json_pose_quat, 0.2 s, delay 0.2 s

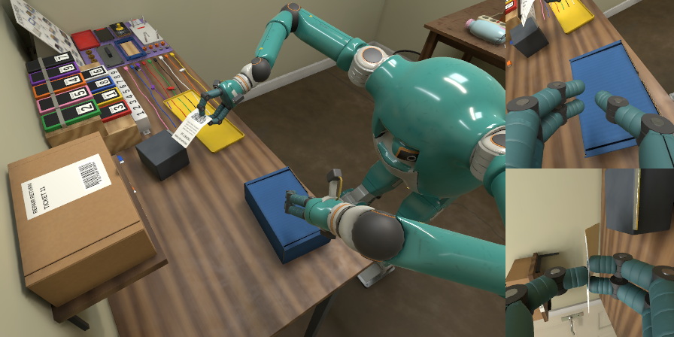R 664 -285 163, 94 23 -27, -26 -5 -96, 0, tips 0 -9 129, 12 6 130, -12 4 131. L 578 111 188, 0 -80 -60, -91 25 -33, 10, tips 0 14 145, 12 -13 146, -12 -13 147. Base. Camera 839 425 739, -29 -60 -75, -89 45 -2
{"right": {"position": [0.664, -0.285, 0.163], "rotation": [0.478, -0.623, 0.495, -0.372], "gripper": 0.000, "thumb": [0.000, -0.009, 0.129], "index": [0.012, 0.006, 0.130], "middle": [-0.012, 0.004, 0.131]}, "left": {"position": [0.578, 0.111, 0.188], "rotation": [0.241, 0.483, -0.753, 0.376], "gripper": 0.010, "thumb": [0.000, 0.014, 0.145], "index": [0.012, -0.013, 0.146], "middle": [-0.012, -0.013, 0.147]}, "base": [0.000, 0.000, 0.000]}

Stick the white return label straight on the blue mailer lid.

{"right": {"position": [0.634, -0.205, 0.163], "rotation": [0.460, -0.601, 0.521, -0.394], "thumb": [0.000, -0.006, 0.128], "index": [0.012, 0.005, 0.128], "middle": [-0.012, 0.001, 0.129]}, "left": {"thumb": [0.000, 0.014, 0.146], "index": [0.012, -0.013, 0.147], "middle": [-0.012, -0.012, 0.147]}}
